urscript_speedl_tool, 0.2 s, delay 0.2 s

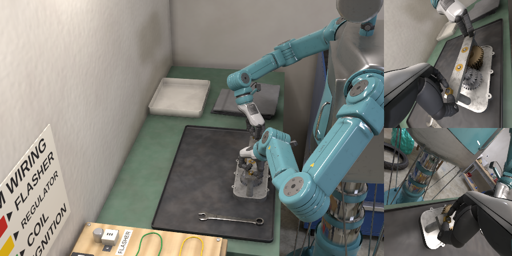R 206 979 1389, -1 100 0, 42 1 -91, 10, tips 17 29 106, 17 65 108, 6 43 74. L 169 978 1181, 1 100 -1, 65 -1 -76, 10, tips 17 -29 106, 18 -65 108, 7 -43 74. Base. Camera 1089, -1 56 83, 100 3 0

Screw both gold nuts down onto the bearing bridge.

speedl(in_tool([0.002, 0.002, 0.000, -0.01, 0.00, -1.32]), a=5) # right
rq_move(227) # right
set_thumb([0.000, 0.000, 0.000]) # right
set_index([0.000, 0.000, 0.000]) # right
set_middle([0.000, 0.000, 0.000]) # right
speedl(in_tool([-0.001, 0.007, -0.002, 0.00, 0.02, -1.30]), a=5) # left
rq_move(226) # left
set_thumb([0.000, 0.000, 0.000]) # left
set_index([0.000, 0.000, 0.000]) # left
set_middle([0.000, 0.000, 0.000]) # left
set_base([0.000, 0.000, 0.00])
